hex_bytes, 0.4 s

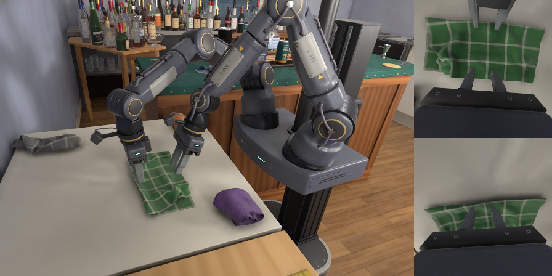R -179 487 633, 7 100 3, -41 0 91, 36. L -73 487 680, -36 92 -16, -41 0 91, 37. Base. Camera 1301, 2 49 87, 100 -4 0

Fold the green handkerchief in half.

805804848800800800ACB7E87FF83C800800800AAA800800800
